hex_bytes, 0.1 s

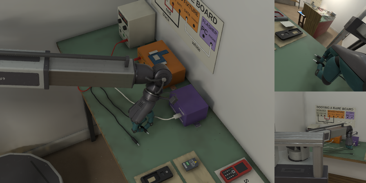R 13 1115 788, 10 99 -11, -81 1 -58, 0, tips 18 37 104, 19 57 104, 7 32 71, -8 28 65, -17 31 57. Camera 1994, -1 75 66, 100 1 0

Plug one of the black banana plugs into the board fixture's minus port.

7AB7CC7A882D80E777FFF80C8377EB80C7E17E380180C7FA8028087EB800800800
